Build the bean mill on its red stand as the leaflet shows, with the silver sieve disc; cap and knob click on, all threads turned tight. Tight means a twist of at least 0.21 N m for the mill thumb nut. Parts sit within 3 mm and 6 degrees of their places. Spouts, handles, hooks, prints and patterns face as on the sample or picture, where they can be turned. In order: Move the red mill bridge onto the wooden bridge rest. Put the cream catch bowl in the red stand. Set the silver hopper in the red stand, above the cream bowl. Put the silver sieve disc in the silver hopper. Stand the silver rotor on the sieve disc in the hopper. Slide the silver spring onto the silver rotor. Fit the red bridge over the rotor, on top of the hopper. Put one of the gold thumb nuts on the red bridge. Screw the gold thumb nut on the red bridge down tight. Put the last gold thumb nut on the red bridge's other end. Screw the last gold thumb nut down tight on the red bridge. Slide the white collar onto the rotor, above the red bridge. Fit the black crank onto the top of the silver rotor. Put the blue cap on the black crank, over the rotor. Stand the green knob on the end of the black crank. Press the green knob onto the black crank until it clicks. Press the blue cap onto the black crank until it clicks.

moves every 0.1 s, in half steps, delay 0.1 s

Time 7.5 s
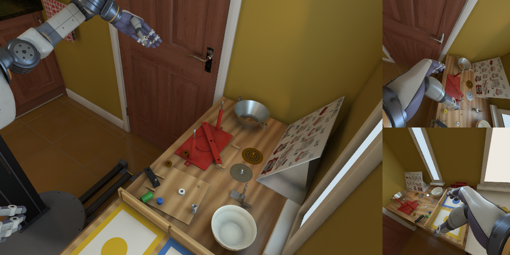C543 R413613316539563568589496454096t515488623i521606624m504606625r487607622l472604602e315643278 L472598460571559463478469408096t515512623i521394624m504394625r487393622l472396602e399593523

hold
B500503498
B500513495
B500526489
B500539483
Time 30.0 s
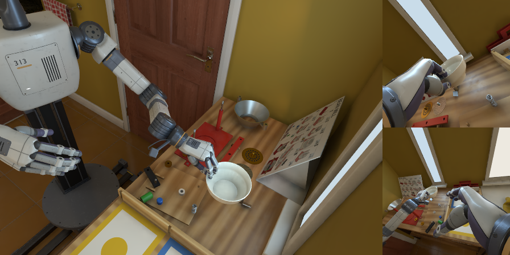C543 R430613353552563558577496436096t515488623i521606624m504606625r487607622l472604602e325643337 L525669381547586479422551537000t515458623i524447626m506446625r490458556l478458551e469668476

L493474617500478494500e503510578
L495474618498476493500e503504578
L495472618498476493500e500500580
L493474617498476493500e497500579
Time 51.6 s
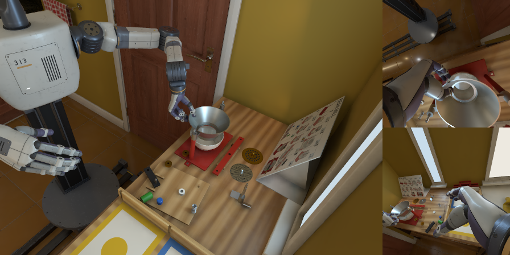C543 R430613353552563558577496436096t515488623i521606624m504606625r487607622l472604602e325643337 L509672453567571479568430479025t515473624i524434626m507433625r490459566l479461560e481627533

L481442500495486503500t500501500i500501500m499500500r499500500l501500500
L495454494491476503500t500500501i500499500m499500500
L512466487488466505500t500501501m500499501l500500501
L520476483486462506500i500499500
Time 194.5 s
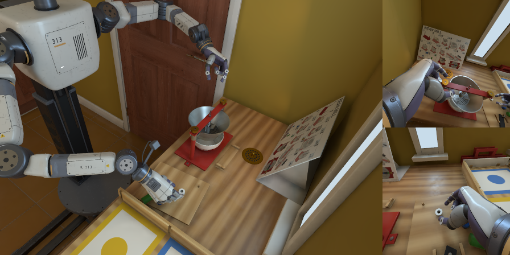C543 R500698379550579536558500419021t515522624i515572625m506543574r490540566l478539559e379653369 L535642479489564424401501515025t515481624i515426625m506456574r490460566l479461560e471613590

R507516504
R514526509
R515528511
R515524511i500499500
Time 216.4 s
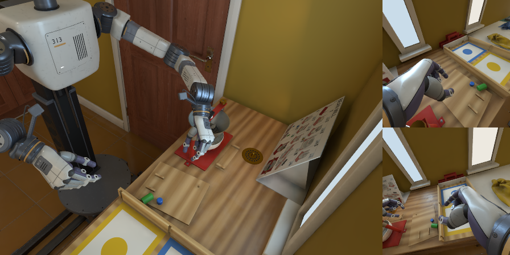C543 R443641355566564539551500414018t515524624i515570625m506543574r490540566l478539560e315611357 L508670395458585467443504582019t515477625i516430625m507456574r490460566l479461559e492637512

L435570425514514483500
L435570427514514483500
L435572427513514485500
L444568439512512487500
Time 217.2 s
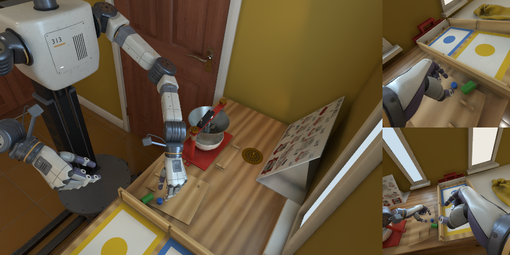C543 R443641355566564539551500414018t515524624i515570625m506543574r490540566l478539560e315611357 L488695373469594486457499590019t515477625i516430625m507456574r490460566l479461559e478641483

hold
hold
hold
hold
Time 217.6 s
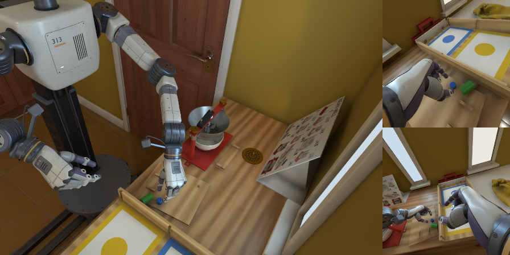C543 R442641355566564539551500414018t515524624i515570625m506543574r490540566l478539560e315611357 L487696373469594486457499590019t515477625i516430625m507456574r490460566l479461559e477642483

L498514499499500497500
L497528497
L493536496
L492530493t500496500i499503501
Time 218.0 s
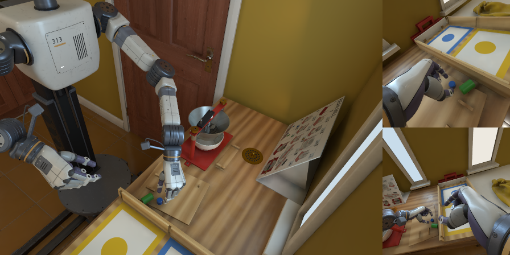C543 R443641355566564539551500414018t515524624i515570625m506543574r490540566l478539560e315611357 L487700372470594485457500590019t515477625i516430625m507456574r490460566l479461559e476643482

L493526496
L495518496t500498500i500501500
L496510499t500493499i501506499
Lt500499500i500502500
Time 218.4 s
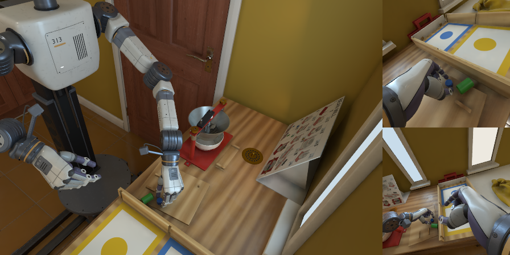C543 R443641355566564539551500414018t515524624i515570625m506543574r490540566l478539560e315611357 L486704372470594485457500590014t515473625i515432626m507456574r490460566l479461559e474645481

hold
Lt500497500i500505500
Li500506500
Lt500495500i501507500
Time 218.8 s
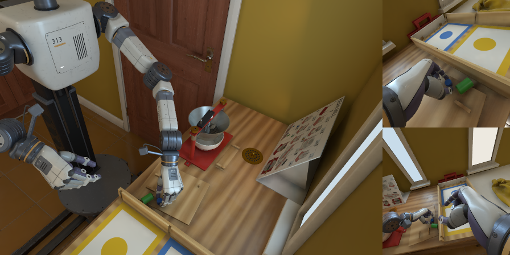C543 R443641355566564539551500414018t515524624i515570625m506543574r490540566l478539560e315611357 L485704372470594485457500590009t515470625i515437626m507456574r490460566l479461559e474645481

Lt500497499i500504498
Lt501492498i501508497m500500498r500500498l500500499
Lt501488496i502512496m500500497r500500497l500500497
Lm500500497r500500497
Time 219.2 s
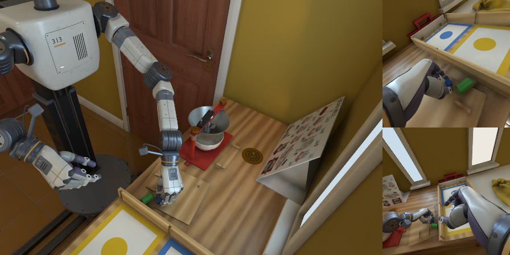C543 R443641355566564539551500414018t515524624i515570625m506543574r490540566l478539560e315611357 L485704372470594485457500590008t515470625i515438625m507456573r490460565l479460559e474645481

Lt501488497m500500497r500500497l501500497
Lm500500497r500500497
Lm500500497l501499498
Lm500500497r500500497l500500498
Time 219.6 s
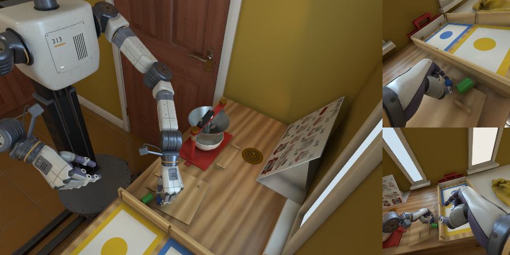C543 R443641355566564539551500414018t515524624i515570625m506543574r490540566l478539560e315611357 L485704372470594485457500590007t515469624i516438626m507456568r490460560l479460554e474645481

hold
L500494500m500500497r500499497l500500498
L500484500
L506462506t502488497m500500497l500499498e521482513
L513440519500496500500e537474530
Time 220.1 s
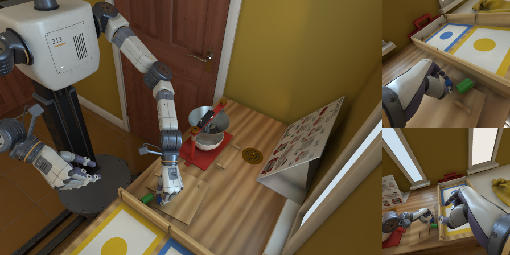C543 R443641355566564539551500414018t515524624i515570625m506543574r490540566l478539560e315611357 L485702372470594485457500590007t515469624i516438626m507456565r490459557l479460552e475644482

L524422537500492500500m500499498r499499499l500499499e549470551
L535420555500488500500e553472567
L546416569500484500500
L547418571499484502500t502489497r500498499l500499500
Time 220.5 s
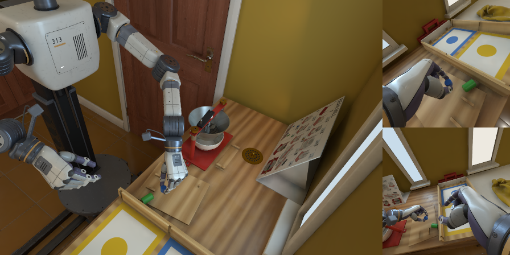C543 R442641355566564539551500414018t515524624i515570625m506543574r490540566l478539560e315611357 L490689378471594483452501588007t515469624i516438626m507455563r490459556l478459551e483639490

L547416571499484502500
L546420573502482501500
L543426578502478501500
L542432586500474500500e528466580
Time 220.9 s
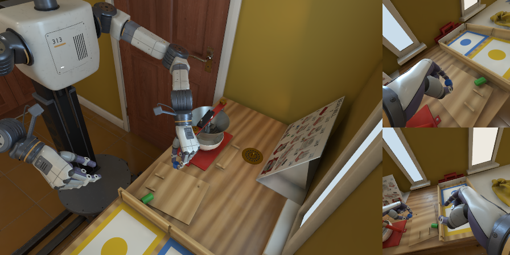C543 R443641355566564539551500414018t515524624i515570625m506543574r490540566l478539560e315611357 L500672392473594480442501581008t515469624i516438626m507455562r490457556l478458551e492633505

L541438590500470500500
L540440594499468502500
L540446594501468503500
L541448597502468501500
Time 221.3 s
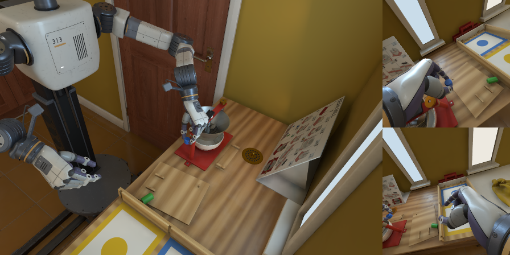C543 R443641355566564539551500414018t515524624i515570625m506543574r490540566l478539560e315611357 L508659410478594474426501567008t515469624i516438626m507455562r490457556l478458551e496628522

L544456595502472501500
L551468598500476500500e497476579
L559482600500480500500e491478583
L563492599500482500500
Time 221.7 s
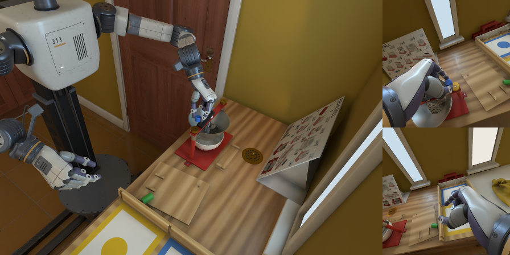C543 R442641355566564539551500414018t515524624i515570625m506543574r490540566l478539560e315611357 L518650429483594470414501551008t515469624i516438626m507455562r490457556l478458551e497623538

L554506584502488501500
L537520556502492501500
L520524529
L510518514500498500500
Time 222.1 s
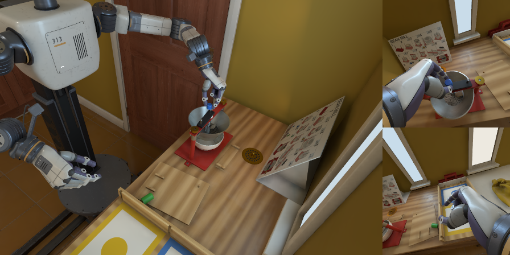C543 R443641355566564539551500414018t515524624i515570625m506543574r490540566l478539560e315611357 L529651446486594469410500543008t515469624i516438626m507455562r490457556l478458551e494622551

L505508506
L502502501
hold
hold
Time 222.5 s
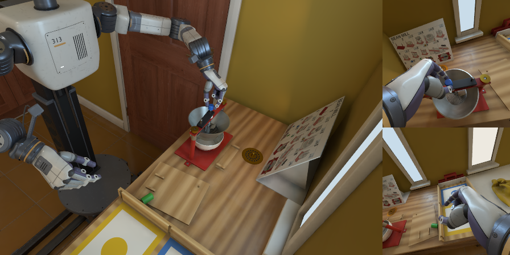C543 R442641355566564539551500414018t515524624i515570625m506543574r490540566l478539560e315611357 L530653448486594469409500542008t515469624i516438626m507455562r490457556l478458551e494622553

L499504496503500499500
L500508494
L499510496
L501510498
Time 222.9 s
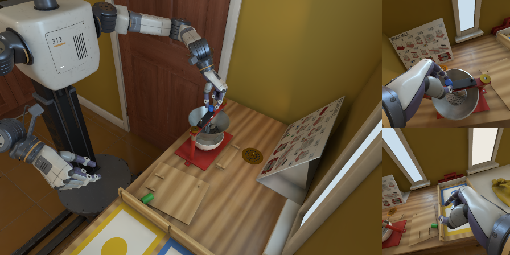C543 R443641355566564539551500414018t515524624i515570625m506543574r490540566l478539560e315611357 L530654447487594470409501542008t515469624i516438626m507455562r490457556l478458551e494623552

L500510500
L500508500
hold
hold
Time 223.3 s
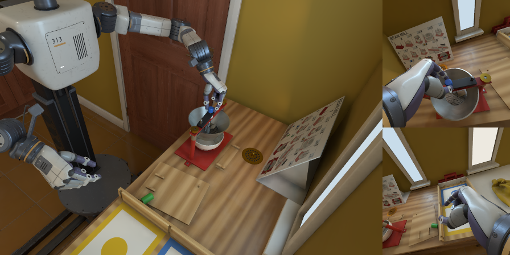C543 R443641355566564539551500414018t515524624i515570625m506543574r490540566l478539560e315611357 L530656447487594470409500542008t515469624i516438626m507455562r490457556l478458551e494623552

hold
hold
L500506500
L500510500
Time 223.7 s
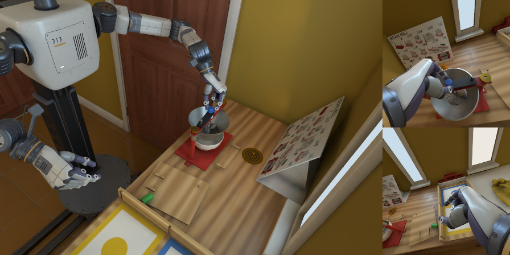C543 R443641355566564539551500414018t515524624i515570625m506543574r490540566l478539560e315611357 L530656447487594470409500542008t515469624i516438626m507455562r490457556l478458551e494623552

hold
hold
hold
hold
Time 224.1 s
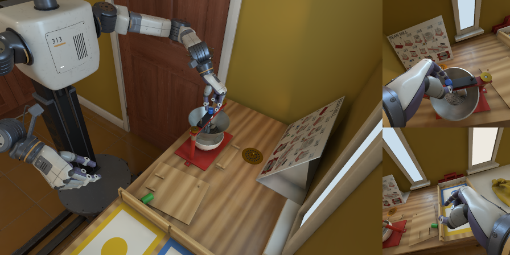C543 R443641355566564539551500414018t515524624i515570625m506543574r490540566l478539560e315611357 L530657447487594470409500542008t515469624i516438626m507455562r490457556l478458551e494624552

hold
Lt501490497i501510497
L500498500t501496499i501504499
Lt500501500i500499500
Lt500503500i500497500
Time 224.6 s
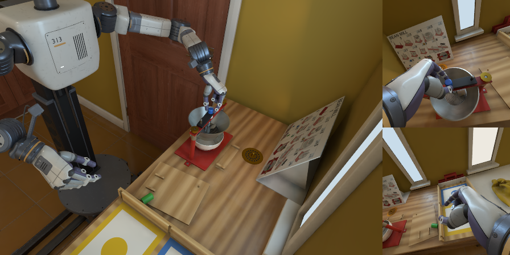C543 R443641355566564539551500414018t515524624i515570625m506543574r490540566l478539560e315611357 L530657447487594470409500542008t515469624i515438626m507455562r490457556l478458551e494624552

Lt500505500i500496500
Lt500506500i500494500m500501504r500502504l501502502
Lt500503500i500496500m500502507l500501503
Lm499501508r500502507l501502505
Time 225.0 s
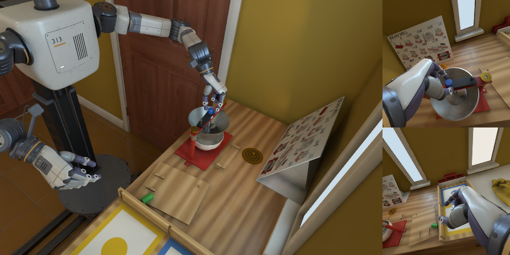C543 R443641355566564539551500414018t515524624i515570625m506543574r490540566l478539560e315611357 L530657447487594470409500542015t515474624i516433626m507455563r490457556l478458551e494624552

Rt500499500i500502500m500500501 Lm499500506
Rt499491502i501511502m499501512 Lm500500502r500500504l500500502
Rt499479502i502523502m498511532 Lm500500502r500500502l500500502
Rt500470499i505527500m498539546 Lm500500502r500500502
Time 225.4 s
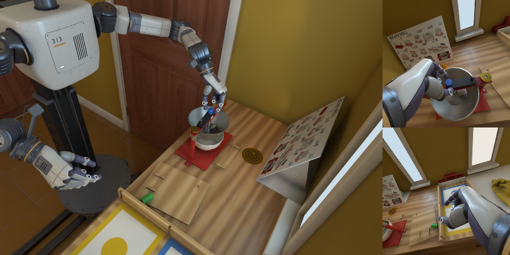C543 R443641355566564539551500414022t515522625i515573626m506543577r490540566l478539560e315611357 L530657447487594470409500542017t515475624i516431626m506456571r490459563l478460556e494624552

Rt501474497i504522497m498559536 Lr500500502
Rt501484497i506513497m502546517 Lm500500502l500500502
Ri504506498m502527502
hold
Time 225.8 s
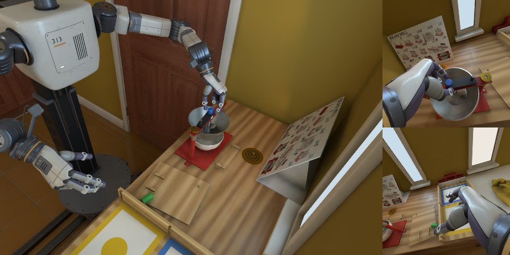C543 R443641355566564539551500414094t515490624i521602625m504596626r490540566l478539560e315611357 L530657447487594470409500542017t515475624i516431626m506457573r490459566l478460558e494624552

Rt500499500m501505500 Ll501501501
hold
hold
R513518510492500512500t500512502i501490500m500488500 L502482507
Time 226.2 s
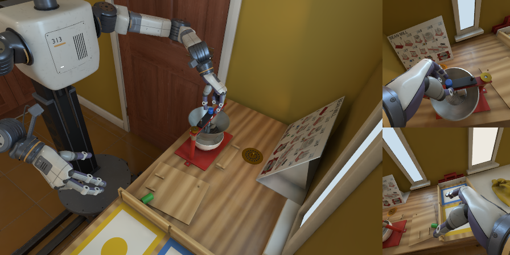C543 R443641355566564539551500414096t515488623i523602626m507606626r490540566l478539560e315611357 L530657447487594470409500542017t515475624i516431626m506457574r490459566l479461560e494624552

R529534522483500522500t500514502 L503462516498498499500
R539542529477500528500t500514501i500491500m500489500 L506452527491494501500
R539542529476502530500i500492499m500488500 L503458537482492505500
R539544529475502532500i500490500m500488500 L499470544474488509500
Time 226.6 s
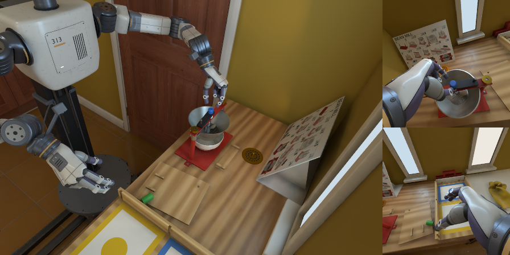C543 R448648359555578531551498414074t515503627i524591626m506593626r490540566l478539560e324617354 L531650451487593466408502539017t515475624i516431626m506457574r490459566l479461560e493622555

R539544529475502532500t500503498i500490499m500488499e596536486 L494480546470486509500
R539546529476502530500t500508500i500488500m500488500e601528492 L492488546470484509500
R541546530476502530500t500511500i500494500m500493500 L491488543470484509500e461488572
R539548529476500530500t500511500i500495500m500495500 L491488541467484511500e460478567
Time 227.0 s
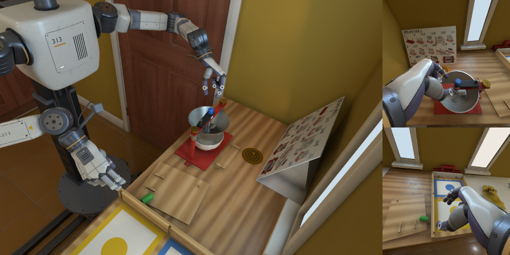C543 R455658364537591516551495414053t515509625i524577625m506577625r490540566l478539560e343624351 L530645459486584447404503530017t515475624i516431626m506457574r490459566l479461560e487621568

R539546529475500532500t500510500i500497500m500497500 L491488543467484511500e457478564
R539546529475502532500t500509499i499492499m500492499r500500499l501501499 L491490541472486510500
R541546530476502530500t500503500i500498500m500498500r501500500l501500500 L493492536475488507500
R539548529476500530500t501514497i499493499m500494498r500500499l500500499 L497496524482492505500
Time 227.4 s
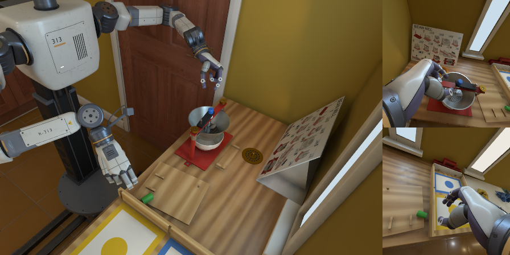C543 R462668369516599500552492415034t515522624i523571625m506571625r490540566l479539559e364629353 L528642467487570429402501519017t515475624i516431626m506457574r490459566l479461560e479617581

R540550527478500531500t500499500i500502500m500503500r500500501l500500501 L498498512491496503500
R539550529477502533500 L499498504
R539550529476502530500t499493501
R541550530476500530500
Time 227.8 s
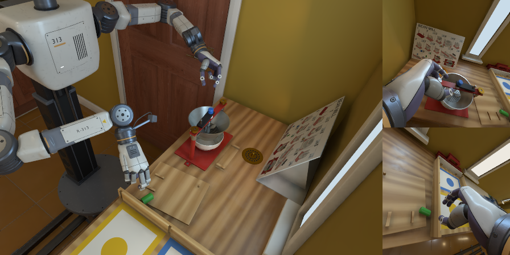C543 R469678374494599485553490416035t515523624i523572625m506572625r490540566l479539560e384632359 L528642469488565425401500516017t515475624i516431626m506457574r490459566l479461560e476615585

R541550530476500530500
R540552527476500530500e586506567
R534554525477500528500
R521552513483500522500
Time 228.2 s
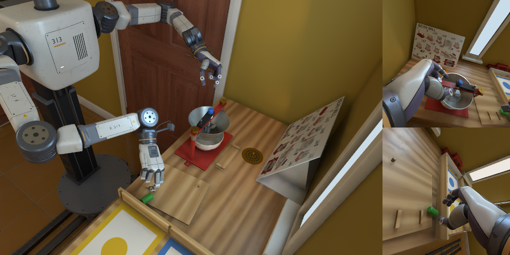C543 R476688379473591469556488418037t515521624i523572625m506573625r490540567l479539560e402634371 L528642469488565425401500516017t515475624i516431626m506457574r490459566l479461560e476615585

R506546502490500512500
R495534494496500505500
R495520496
hold
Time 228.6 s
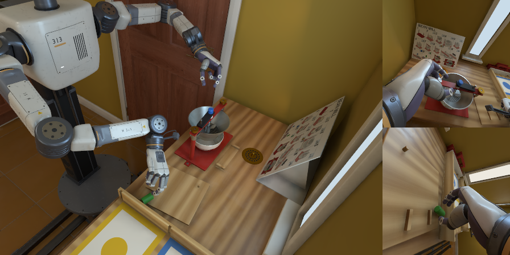C543 R478696379465586463556488418037t515521624i523572625m506573625r490540567l479539560e409637379 L528642469488565425401500516017t515475624i516431626m506457574r490459566l479461560e476615585

hold
hold
hold
R497512489500496500500
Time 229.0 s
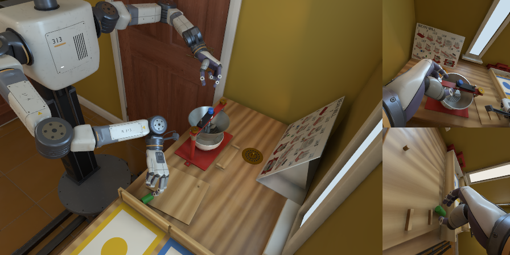C543 R478696379465586463556488418037t515521624i523572625m506573625r490540567l479539560e408638379 L528642469488565425401500516017t515475624i516431626m506457574r490459566l479461560e476615585

R494524477497490501500
R491532476
R491528482500494500500t500504500i500496500m500496500
R492524487
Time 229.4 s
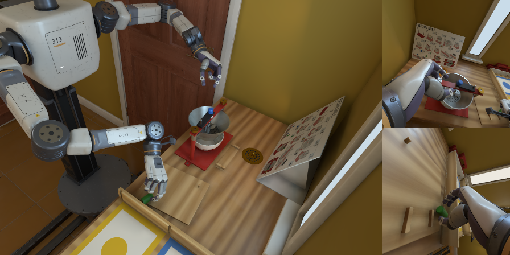C543 R476702375466586461560487421035t515522624i523571625m506572625r490540567l479539560e406640377 L528642469488565425401500516017t515475624i516431626m506457574r490459566l479461560e476615585

R492518491t500501500i500500501m500499500
R495512494t500505499i500499500m500499500r500500499l500500499
Rt500499500i501500500m500501500
Rt501506499i500497499m500497499r500500499
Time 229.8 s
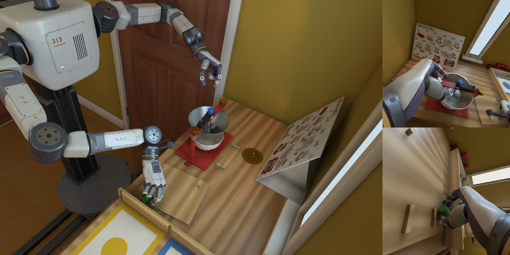C543 R475704374467586461561487422029t515525624i523570625m506570625r490540566l479539560e404641377 L528642469488565425401500516017t515475624i516431626m506457574r490459566l479461560e476615585

Rt501509498i500495499m500495499r500500497l501500497
Rt502514497i499493499m500493499
R500500500t501510498m500495499r500500497
Rt500507499r500500497l501500497
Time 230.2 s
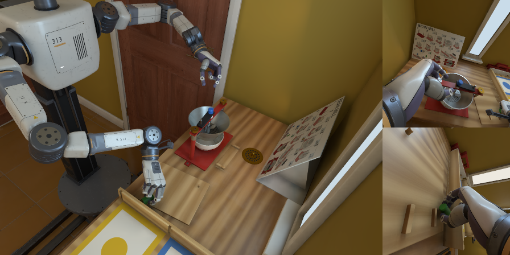C543 R475704374467586461561488422021t515531623i524566625m506567624r490540563l479539557e404641377 L528642469488565425401500516017t515475624i516431626m506457574r490459566l479461560e476615585

Ri499494499m500495499
Rt500508498r500500497
Rt501510498m500495499r500500497l500500498
hold
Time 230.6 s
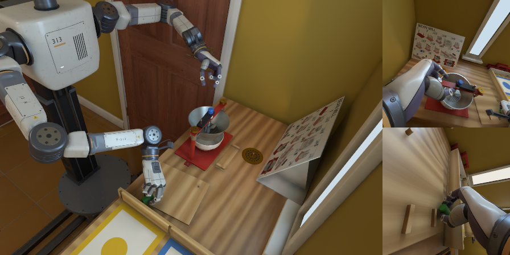C543 R475704374467586461561487422021t515530624i523565625m507566625r491540559l479539554e404641377 L528642469488565425401500516017t515475624i516431626m506457574r490459566l479461560e476615585

Rt501512497i500494498m499494498r500501498l500501498
hold
R500494500r499501498
R500482500t501513496m500494498r499501499l500501499e502484492
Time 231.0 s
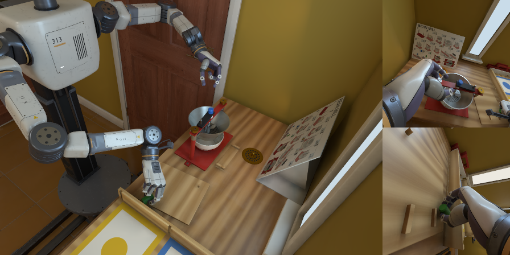C543 R475704374467586461561487422020t515530624i524565625m506566625r491541558l479540552e404641377 L528642469488565425401500516017t515475624i516431626m506457574r490459566l479461560e476615585

R505464506503502497500i499494499
R514446515507502490500
R524438531512504481500r500502499l500501499
R533440542517506474500
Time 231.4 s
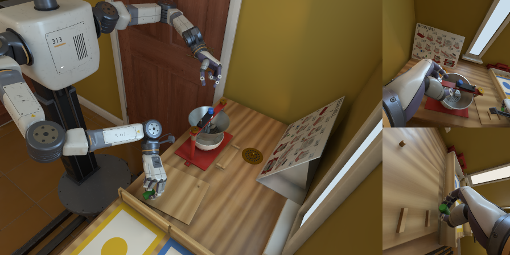C543 R477696376471588464560487421020t515531624i524566625m506566625r490541557l479541551e405637375 L528642469488565425401500516017t515475624i516431626m506457574r490459566l479461560e476615585

R538446547520506469500
R539452550523506467500
R535452549523506465500e501496498
R530452545523506465500e499498497
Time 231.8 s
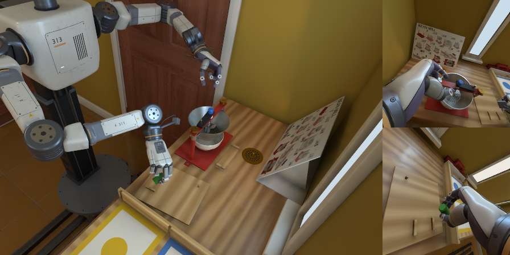C543 R485686386490597478553486416020t515531624i524566625m506566625r490543556l478542550e405636375 L528642469488565425401500516017t515475624i516431626m506457574r490459566l479461560e476615585

R529450542521506465500e497500497
R527454542521506467500e498502499
R527454542523506467500
R527454542523506467500
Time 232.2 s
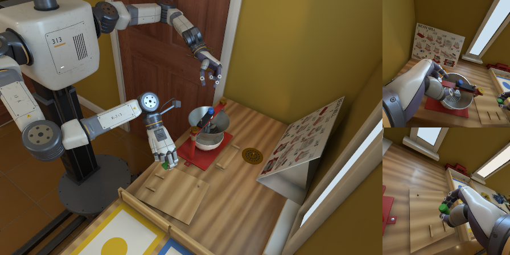C543 R493675396516599494546488412020t515531624i524566625m506566625r490543556l478542550e405636374 L528642469488565425401500516017t515475624i516431626m506457574r490459566l479461560e476615585

R527454542523508465500
R526454544521508465500
R526456544521506467500
R528454544523506467500
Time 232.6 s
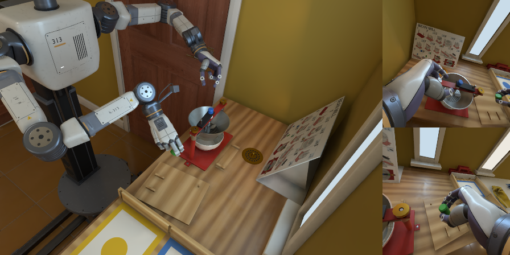C543 R498666405536593506539491408020t515531624i524566625m506566625r490543556l478542550e405638376 L528642469488565425401500516017t515475624i516431626m506457574r490459566l479461560e476615585

R527456542523506467500
R527456542523506465500e505512512
R528458544521506465500
R529460542521506467500
